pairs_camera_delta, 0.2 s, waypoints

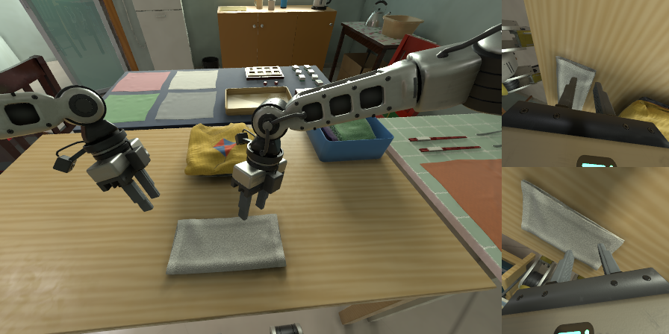R 3 92 452, -16 84 52, 69 -28 67, 46. L -220 69 436, 30 81 50, -6 -51 86, 32. Base. Head -6 46. Camera 1234, 0 -70 -72

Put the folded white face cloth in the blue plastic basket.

R: position x=-19 y=+6 z=-9 rotation rx=+3.8 ry=+14.5 rz=+7.5 grip=+3 | L: position x=-12 y=-3 z=-8 rotation rx=+5.7 ry=+1.4 rz=-2.7 | base forward=+0 left=+0 turn_left=+0.0
